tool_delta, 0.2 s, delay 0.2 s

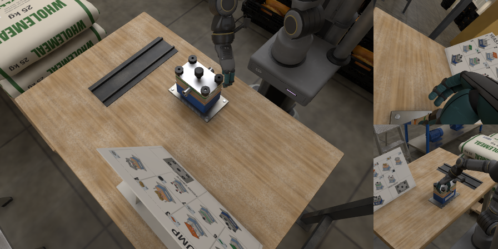R 109 621 471, 0 100 0, 10 0 -100, 33, tips 12 16 105, 20 61 105, 5 61 105. Base. Camera 1603, -2 90 44, 100 2 0

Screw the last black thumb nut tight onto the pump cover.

R463510501500501500498t501502500i500501500m500500500 B500500500
